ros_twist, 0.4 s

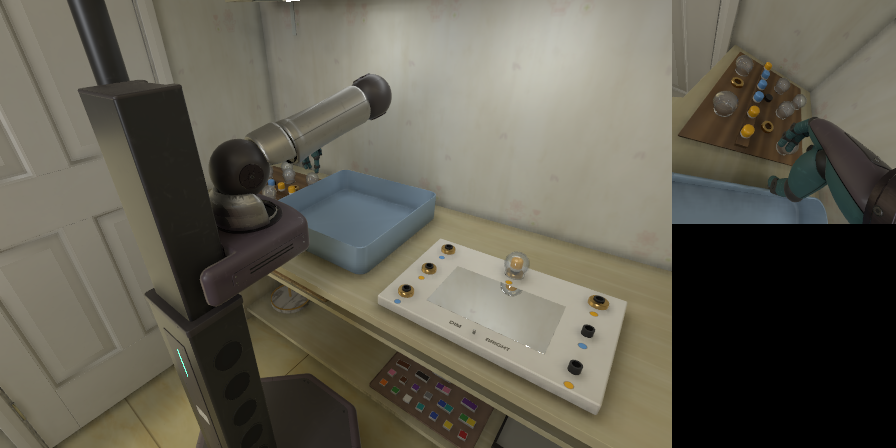R 577 329 132, -1 0 -100, 26 97 0, 46, tips 15 16 124, 23 77 125, 6 77 126, -10 40 66, -21 39 60. Base. Camera -309 -584 606, 64 59 -49, 65 -76 -5

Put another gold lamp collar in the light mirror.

twist: {linear: {x: 0.016, y: 0.207, z: -0.090}, angular: {x: 0.00, y: 0.00, z: 0.49}}
gripper: {position: 0.046}
thumb: {thumb_x: 0.000, thumb_y: 0.000, thumb_z: 0.000}
index: {index_x: 0.000, index_y: 0.000, index_z: 0.000}
middle: {middle_x: 0.000, middle_y: 0.000, middle_z: 0.000}
ring: {ring_x: 0.000, ring_y: 0.000, ring_z: 0.000}
little: {little_x: 0.000, little_y: 0.000, little_z: 0.000}
cmd_vel: {linear: {x: 0.000, y: 0.000}, angular: {z: 0.000}}
